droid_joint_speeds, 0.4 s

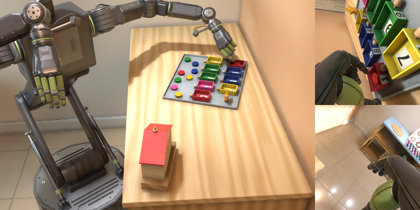R joints 125 38 -88 102 -95 102 -100, 471 -160 361, 0 0 -100, 94 -34 0, 96, tips 15 -12 123, 21 106 124, 4 106 125, -13 107 122, -28 104 102. L joints 116 114 -118 66 129 -50 -120, 286 754 52, 42 49 -76, -76 65 -1, 37, tips 15 -11 125, 15 -82 126, 7 -43 74, -10 -41 66, -21 -39 59. Torso joints 317. Base. Camera 1395 -447 1000, -66 45 -61, 59 81 -4

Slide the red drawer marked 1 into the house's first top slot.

[0.00, 0.00, 0.00, 0.00, 0.00, 0.00, 0.00, 0.00, 0.000, 0.000, 0.000, 0.000, 0.000, 0.000, 0.000, 0.000, 0.000, 0.000, 0.000, 0.000, 0.000, 0.000, 0.000, 0.19, -0.13, -0.12, -0.32, 0.18, -0.56, -0.52, 0.62, 0.000, 0.000, 0.000, 0.000, 0.000, -0.003, 0.000, 0.000, 0.000, 0.000, 0.000, 0.000, 0.000, 0.000, 0.000, 0.000, 0.000, 0.000, 0.000]
